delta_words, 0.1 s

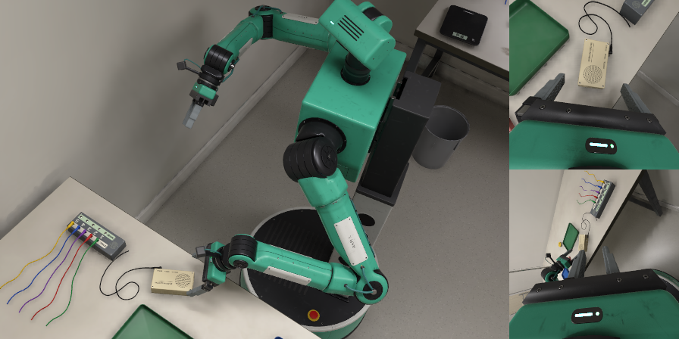R -96 1306 1131, -40 64 -66, -23 63 75, 33. L -55 1524 745, -62 78 4, 7 0 100, 110. Camera 2404, 6 80 59, 100 -8 0

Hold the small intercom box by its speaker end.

R right 0 L right 1
